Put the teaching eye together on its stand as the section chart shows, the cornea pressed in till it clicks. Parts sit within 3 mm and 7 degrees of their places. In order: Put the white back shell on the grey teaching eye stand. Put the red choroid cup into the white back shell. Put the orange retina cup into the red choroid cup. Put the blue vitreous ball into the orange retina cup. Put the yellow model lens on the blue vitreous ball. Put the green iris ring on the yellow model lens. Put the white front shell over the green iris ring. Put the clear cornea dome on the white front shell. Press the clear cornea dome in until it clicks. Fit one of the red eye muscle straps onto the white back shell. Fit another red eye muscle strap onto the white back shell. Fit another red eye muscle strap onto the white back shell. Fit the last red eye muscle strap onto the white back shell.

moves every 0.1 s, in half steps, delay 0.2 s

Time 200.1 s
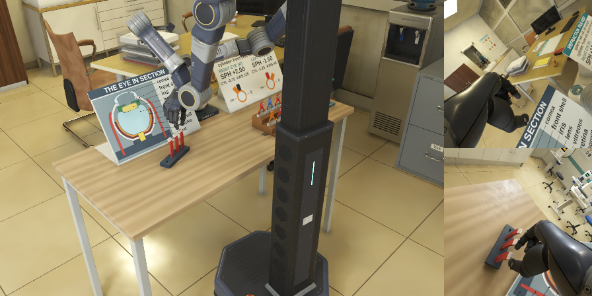C531 R453692609500600500455500411011t515528625i515565626m506544575r490540566l479539560e535624652 L429628648499593537503537407021t515478625i516428626m506457574r490460566l479461559e474643574

R504514499
R503504498
hold
hold
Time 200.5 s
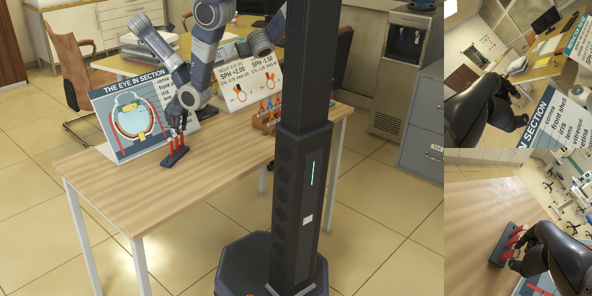C531 R454697610500600500455500411011t515528625i515565626m506544575r490540566l479539560e535625650 L429628648499593537504537407021t515478625i516428626m506457574r490460566l479461559e474643574

Rt500506500i501495500
Rt500507500i501494500
Rt500507500i501493500
Rt500504499i500496499
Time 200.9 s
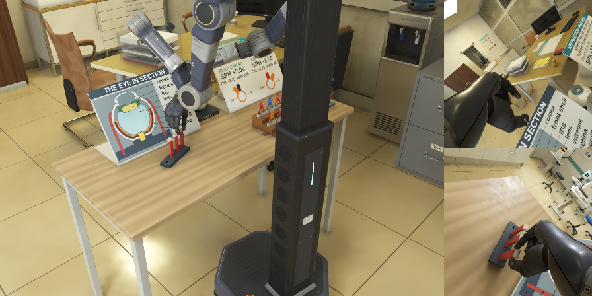C531 R454697610500600500455500411006t515532625i516562626m506544575r490540566l479539560e535625650 L430628648499593537504537407021t515478625i516428626m506457574r490460566l479461559e474643574

Rt501508497i501492497m500500497r500500498l500500498
Ri501491497r500500497l501500497
Rt501511497i502490497m500500497
R503492500m500500497r500500497l501501497
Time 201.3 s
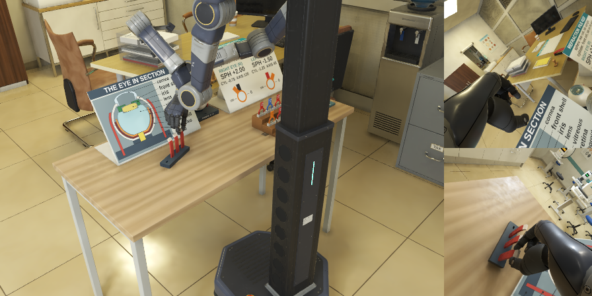C531 R454697610500600500455500411005t515532625i516561626m506544573r490540565l478539559e535625650 L430628648499593537504537407021t515478625i516428626m506457574r490460566l479461559e474643574

R503486500m500500497r500500497
R504480499
R504476499i501490497m500500497r500500497l500500498
R503472500
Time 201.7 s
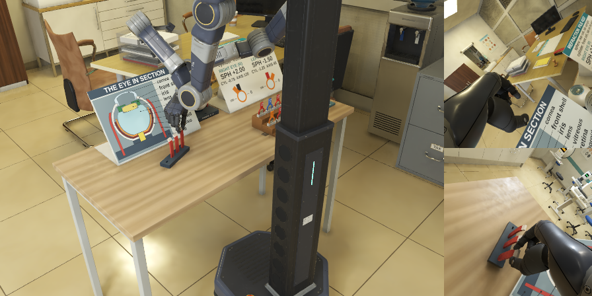C531 R454696610500600500455500411005t515533625i516561626m506544569r490540561l479540555e535625651 L429628648499593537504537407021t515478625i516428626m506457574r490460566l479461559e474643574

R502472499m500500497r499501498l500501498
R503482498
hold
Rm500501499r500501499
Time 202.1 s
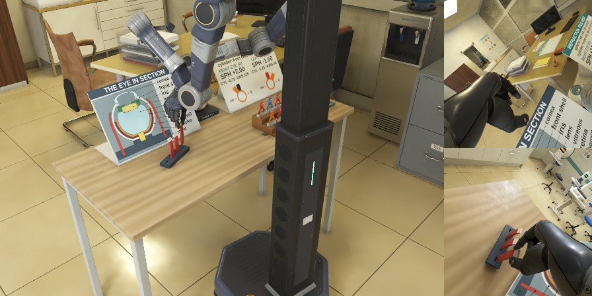C531 R454690610500600500455500411005t515533625i516561626m506544566r490541558l479541553e536624653 L430628648499593537504537407021t515478625i516428626m506457574r490460566l479461559e474643574

hold
R504496502
R509492516500508500500
R518492531500518500500
R526494545500528500500
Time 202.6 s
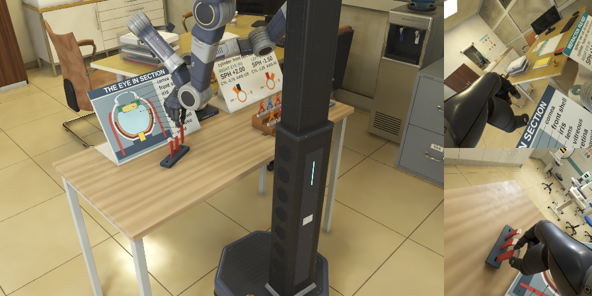C531 R454689611500600500453500412005t515533625i516561626m506545565r490541558l479541552e537625654 L429628648499593537504537407021t515478625i516428626m506457574r490460566l479461559e474643574

R529498553500534500500
R529500556500534500500e558520522
R527502554502536499500
R529502553502536499500
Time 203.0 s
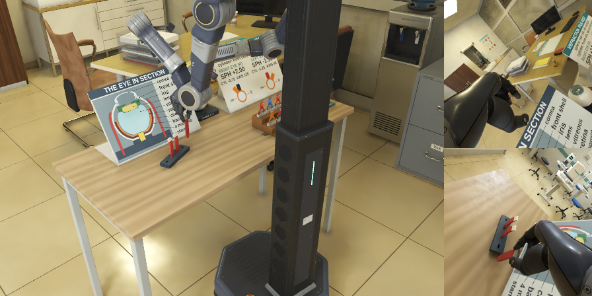C531 R460689622500600499433499425005t515533625i516561626m506545565r490541558l479541552e550630659 L430628648499593537503537407021t515478625i516428626m506457574r490460566l479461559e474643574

R529504553500536500500
R527504554500536500500
R527504554502536499500
R529504553502536499500
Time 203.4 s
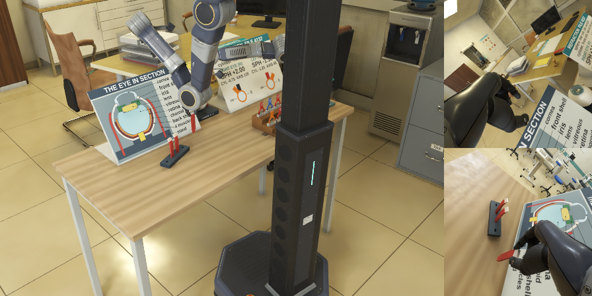C531 R465690635500600499415500447005t515533625i516561626m506545565r490541558l479541552e563635659 L430628648499593537504537407021t515478625i516428626m506457574r490460566l479461559e474643574

R529504553502534499500
R527502554502534499500
R527502554502536499500
R527504554502536499500
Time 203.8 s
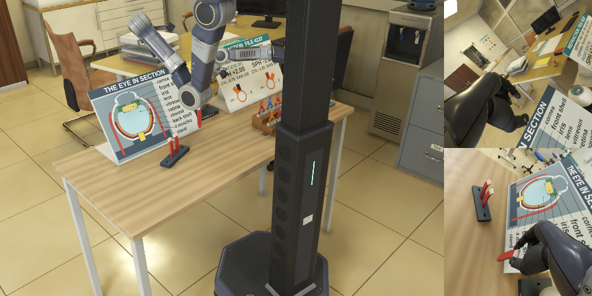C531 R470690645500600500405500468005t515533625i516561626m506545565r490541558l479541552e571638655 L430628648499593537503537407021t515478625i516428626m506457574r490460566l479461559e474643574

R527504554502536499500e526510478
R526502553500536500500t502510497r500501499
R526502553500536500500
R523502555502536499500
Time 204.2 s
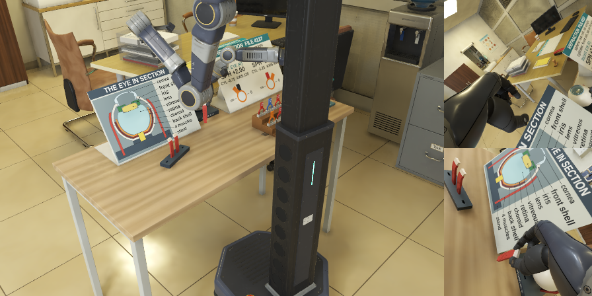C531 R477691659501600500400501499005t515533625i516561626m506545565r490542557l479541552e579642648 L430628648499593537503537407021t515478625i516428626m506457574r490460566l479461559e474643574

R517500557502536499500
R501494552502536499500
R482488543502536499500
R462484523502534499500
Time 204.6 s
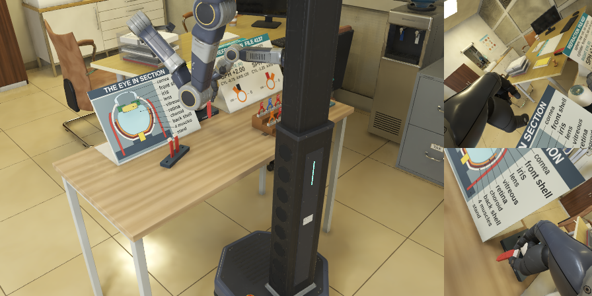C531 R480691671501600500404501527005t516533625i516561626m506545565r490542557l479541552e579643645 L430628648499593537503537407021t515478625i516428626m506457574r490460566l479461559e474643574

R450484502502536499500
R443488500503536500500
R443494507503536500500
R447500519501536502500
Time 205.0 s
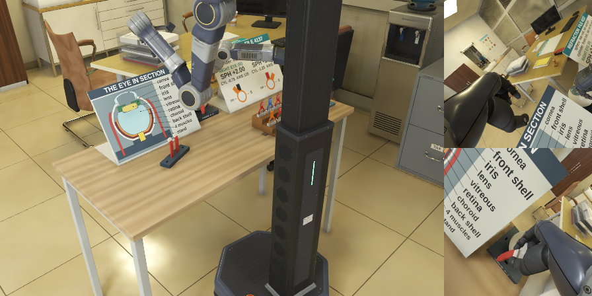C531 R469689675502600500415502552005t516533625i516561626m506545565r490542557l479541552e569640652 L430628648499593537503537407021t515478625i516428626m506457574r490460566l479461559e474643574

R452508530501536502500
R459512535501528502500
R469512532501516502500
R484506519500508500500
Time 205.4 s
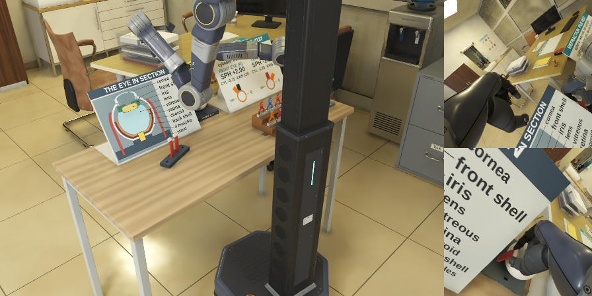C531 R458690681502600500430501572005t516533625i516561626m506545565r490542557l479541552e554634656 L430628648499593537504537407021t515478625i516428626m506457574r490460566l479461559e474643574

hold
R502498499
hold
hold
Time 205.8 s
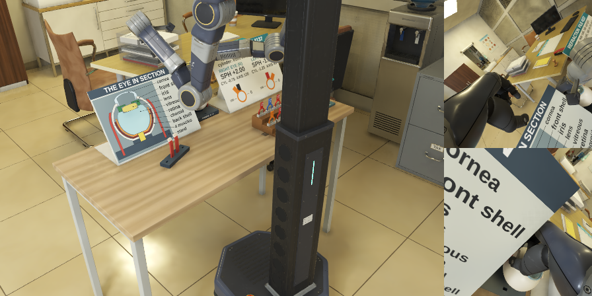C531 R455691683502600500433502574005t516533625i516561626m506545565r490542557l479541552e551632656 L429628648499593537504537407021t515478625i516428626m506457574r490460566l479461559e474643574

R504502499501500502500
R506506501
R506508501
R503506500
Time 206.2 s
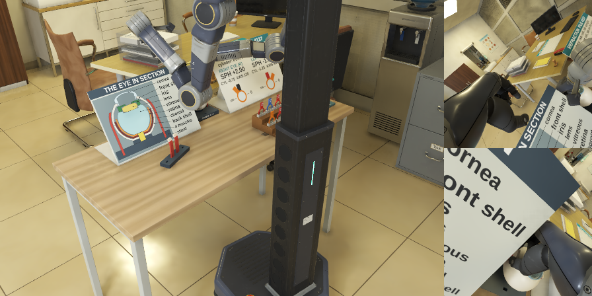C531 R456692683502600501433501574005t516533625i516561626m506545565r490542557l479541552e551632656 L430628648499593537504537407021t515478625i516428626m506457574r490460566l479461559e474643574

R502504499
R502504499
hold
hold
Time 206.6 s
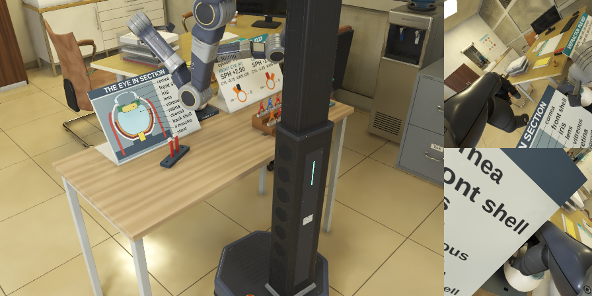C531 R456694684502600501433501574005t516533625i516561626m506545565r490542557l479541552e551632656 L430628648499593537504537407021t515478625i516428626m506457574r490460566l479461559e474643574

hold
R504502499
R504508499
R503510500
R502506499
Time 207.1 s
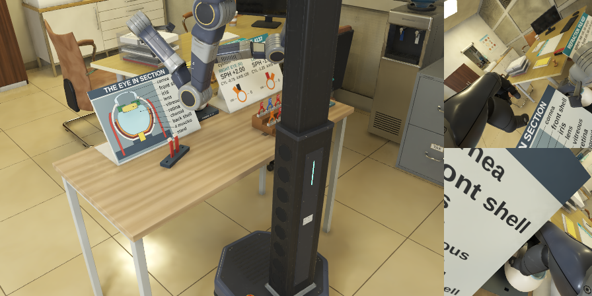C531 R456695684502600501433501574005t516533625i516561626m506545565r490542557l479541552e551632656 L430628648499593537504537407021t515478625i516428626m506457574r490460566l479461559e474643574

hold
hold
hold
Rt500505499i500495499
Rt501500500i500499500
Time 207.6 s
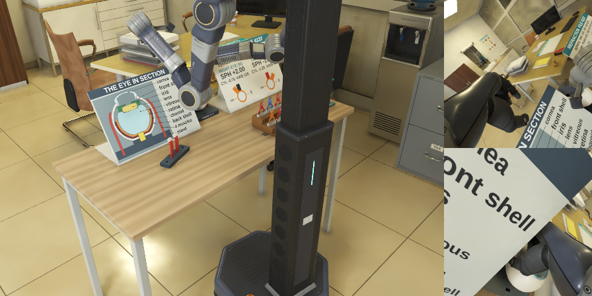C531 R456696684502600501433501574005t516533625i516561626m506545565r490542557l479541552e551632656 L430628648499593537504537407021t515478625i516428626m506457574r490460566l479461559e474643574

Rt500498500i500501500
Rt500497500i500502500
Rt500497500i500504500
Rt500493500i500507500m500500502r500499502l500500502
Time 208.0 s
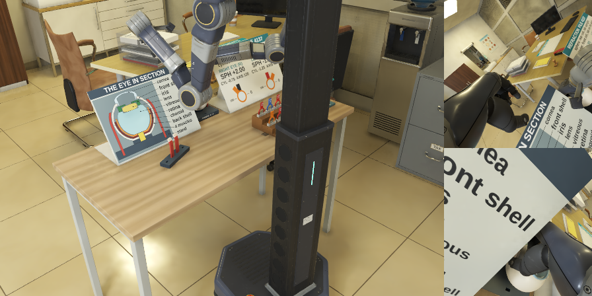C531 R456696684502600501433501574008t516531625i516562626m506545565r490542557l479541552e551632656 L430628648499593537504537407021t515478625i516428626m506457574r490460566l479461559e474643574

Rt500492499i500508499m500498504l500500503
Rt499495499i499505499m500499503r500499506l500499503
Rm500500506r500499505l500500503
Rm500500505r500500504l501498503
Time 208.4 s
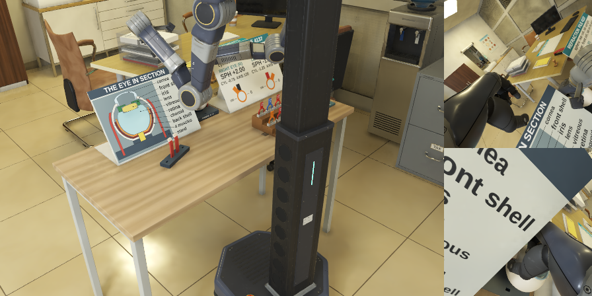C531 R456696684502600501433501574018t516523624i516570626m506544568r490541559l478541555e551632656 L430628648499593537504537407021t515478625i516428626m506457574r490460566l479461559e474643574

Rm500500502r500500502l501498503
Rm500500502r500500502
hold
Rr500500501l500500501
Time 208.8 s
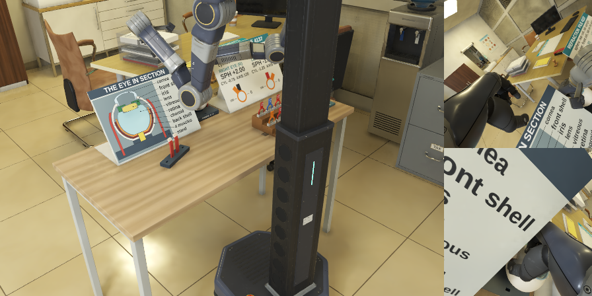C531 R456696684502600501433501574020t515522624i515571625m507544573r490541565l479539559e551632656 L430628648499593537504537407021t515478625i516428626m506457574r490460566l479461559e474643574

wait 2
R503488500
R503470500
R510458493500494500500e515500511
R523456481501482502500e537510510
R537466473501472502500
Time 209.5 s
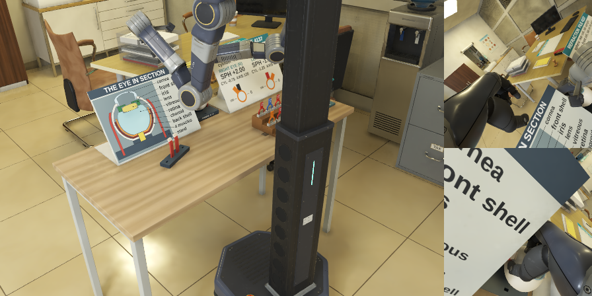C531 R456693684502600501433501574020t515522624i515571625m507544574r490541566l479539560e551632656 L430628648499593537504537407021t515478625i516428626m506457574r490460566l479461559e474643574

R546480468501466502500
R550490463501464502500
R546496458501464502500
R540498453501464502500
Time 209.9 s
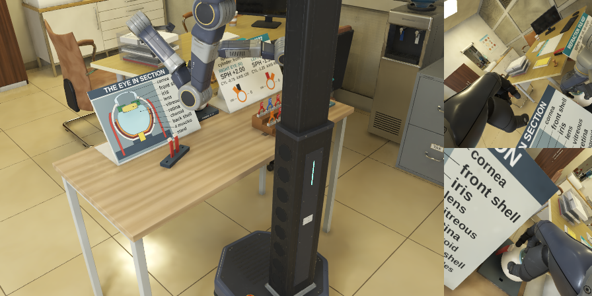C531 R462686679500600502420499560020t515522624i515571625m507544574r490541566l479539560e563637656 L430628648499593537503537407021t515478625i516428626m506457574r490460566l479461559e474643574

R532498449501464502500
R521498445501464502500
R511500440502464503500
R502500439502464503500
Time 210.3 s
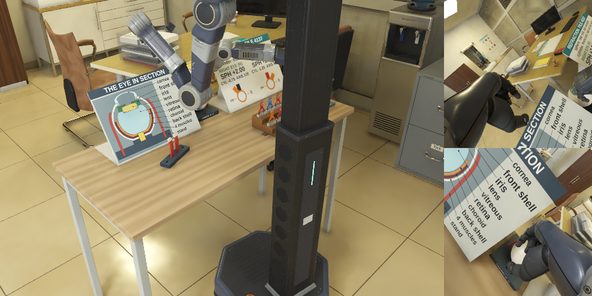C531 R472685667498600503406497533020t515522624i515571625m507544574r490541566l479539560e576642647 L430628648499593537503537407021t515478625i516428626m506457574r490460566l479461559e474643574

R495498439503464500500
R489498441503464500500
R485498442503466500500e487490527
R481498444502466503500e481486531
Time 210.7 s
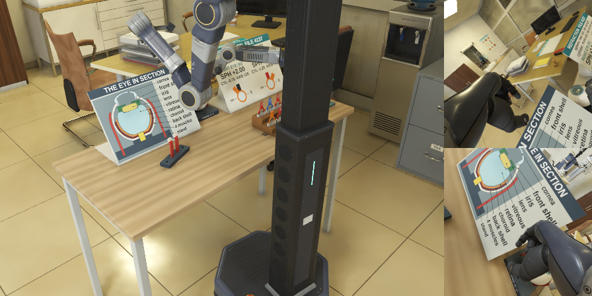C531 R471685654495600505400495505020t515522624i515571625m507544574r490541566l479539560e576642647 L430628648499593537503537407021t515478625i516428626m506457574r490460566l479461559e474643574

R481498444502464503500
R480498443504464502500
R480498443504466502500
R479496444503466500500
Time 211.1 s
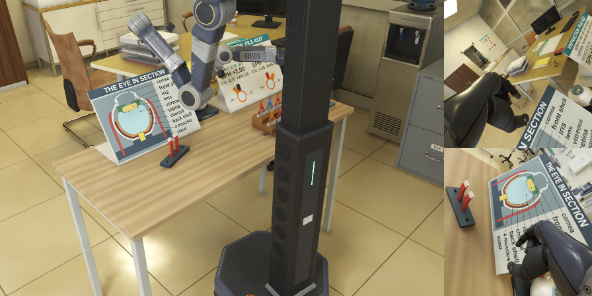C531 R466685641492600506403494478020t515522624i515571625m507544574r490541566l479539560e571639653 L430628648499593537503537407021t515478625i516428626m506457574r490460566l479461559e474643574

R479498444503464500500
R479498444504464502500
R480498443504464502500
R480496443504464502500
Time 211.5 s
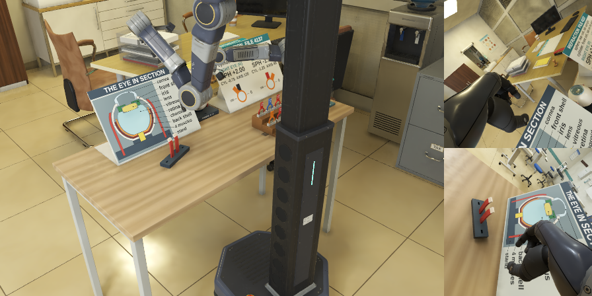C531 R462684631491599506411495456020t515522624i515571625m507544574r490541566l479539560e564636657 L430628648499593537504537407021t515478625i516428626m506457574r490460566l479461559e474643574

R479496444504466502500
R479498444504466502500
R480500443504466502500
R481504444506466501500
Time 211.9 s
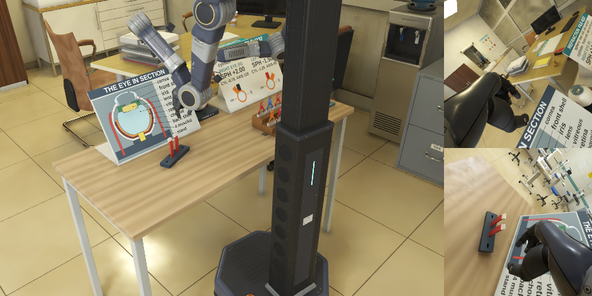C531 R456684616488599507428496430020t515522624i515571625m507544574r490541566l479539560e550630659 L430628648499593537504537407021t515478625i516428626m506457574r490460566l479461559e474643574

R480508445506464501500
R483514453504470502500
R488526464501482502500
R496526478501490502500
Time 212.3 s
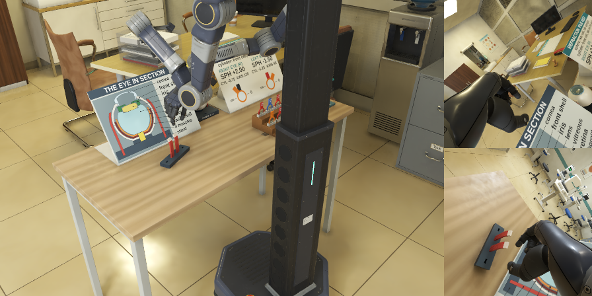C531 R451685606486599508447499415020t515522624i515571625m507544574r490541566l479539560e540625656 L430628648499593537504537407021t515478625i516428626m506457574r490460566l479461559e474643574

hold
hold
hold
hold
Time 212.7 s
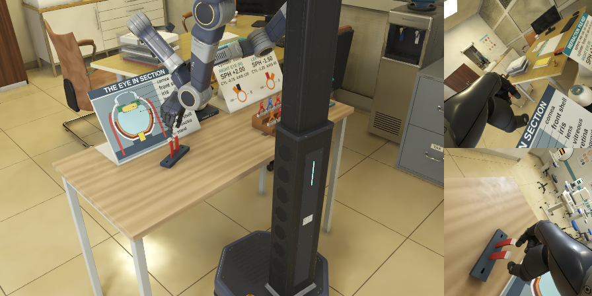C531 R449690600484598508455500411020t515522624i515571625m507544574r490541566l479539560e536625652 L429628648499593537504537407021t515478625i516428626m506457574r490460566l479461559e474643574

R502500499
Rt500503500i500496500
R503502500t500504500i500495500
R504506502i500495500
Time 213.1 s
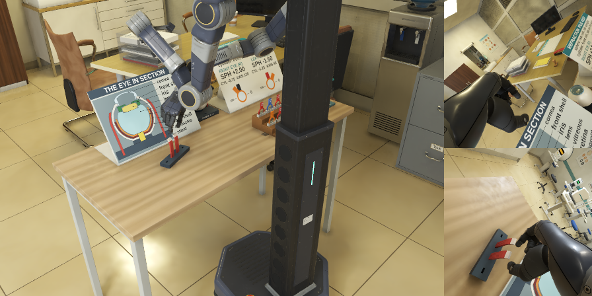C531 R449690601484598508455500411020t515523624i515571625m507544574r490541566l479539560e536625652 L430628648499593537503537407021t515478625i516428626m506457574r490460566l479461559e474643574

R504510502t500503500
R503510500i500497499
R504510499i500499500
R506514501t500501500i500497500
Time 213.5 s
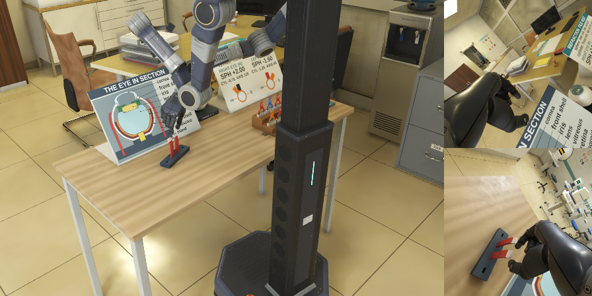C531 R449692601484598508455500411013t515527624i515566625m507544574r490541566l479539560e536625651 L430628648499593537504537407021t515478625i516428626m506457574r490460566l479461559e474643574

R503520500t500505499i501494499m500500497r500500497l500501498
R503524500t500501500i500499500m499500500r499500500l500501500e492498493
R504516499i500503501r500500501e493498498
Rt500498501i499504501m500500502l500500501
